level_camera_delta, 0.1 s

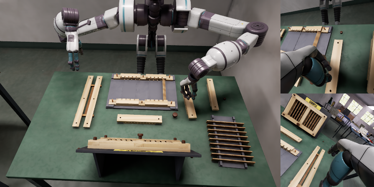R -376 776 921, 0 100 0, -3 0 -100, 119, tips 21 -14 152, 30 130 154, 6 130 155. L 317 951 778, 30 89 -34, 61 -45 -66, 9, tips 22 -43 153, 33 -72 155, 9 -72 155. Base. Camera 1055, 0 76 65, 100 0 0

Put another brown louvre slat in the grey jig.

R500500500500500500500t500500500i500500500m500500500 L555500461508530503499t500500500i500500500m500500500 B500500500
